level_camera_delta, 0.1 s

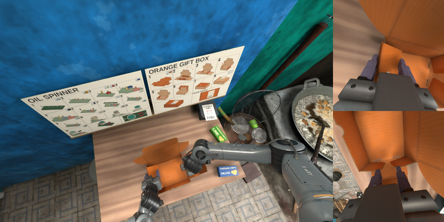R 116 895 58, -1 100 3, -33 -3 94, 40. L -81 927 15, -6 83 55, 94 -14 31, 56. Base. Head -12 66. Camera 1843, 0 91 41, 100 0 0

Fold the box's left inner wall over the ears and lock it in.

R500505500501501501500 L500501500500500500499 B500500500
